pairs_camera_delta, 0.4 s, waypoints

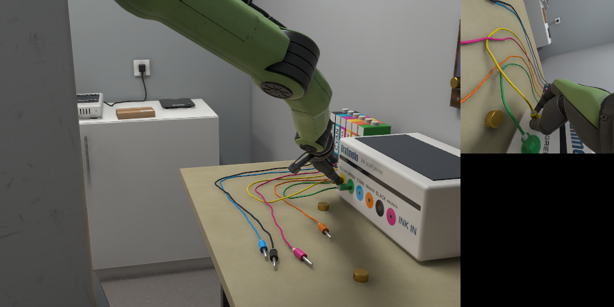R 255 62 1214, 61 67 42, -26 -33 91, 7, tips 15 32 124, 16 63 125, 7 44 63, -10 43 56. Base. Camera 461, -1 -96 -28

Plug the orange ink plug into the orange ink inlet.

position x=-17 y=-22 z=-12 rotation rx=-2.3 ry=+2.5 rz=+0.1 grip=+10 thumb thumb_x=+0 thumb_y=-7 thumb_z=+0 index index_x=-1 index_y=+5 index_z=+0 middle middle_x=-1 middle_y=+0 middle_z=+8 ring ring_x=+0 ring_y=-3 ring_z=+9 | base forward=+0 left=+0 turn_left=+0.0
